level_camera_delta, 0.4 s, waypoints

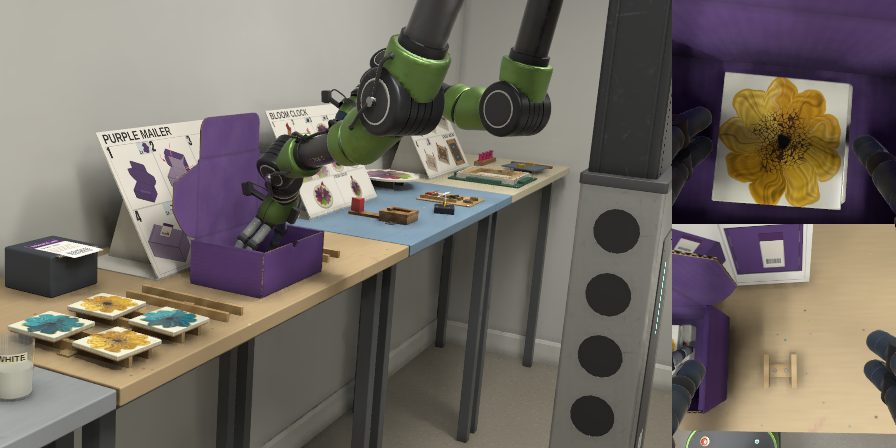R -5 281 1922, -45 88 18, 37 0 93, 116, tips 0 -67 146, 12 66 146, -12 66 146. L -129 449 1718, -36 91 18, 44 0 90, 102, tips 0 60 145, 12 -59 147, -12 -60 147. Base. Camera 491, 1 21 98, 100 -6 0

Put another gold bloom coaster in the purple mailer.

R500500500t500500500i500500500m500500501 L501486499500500500502t500502500i500499500m500500500 B500500500
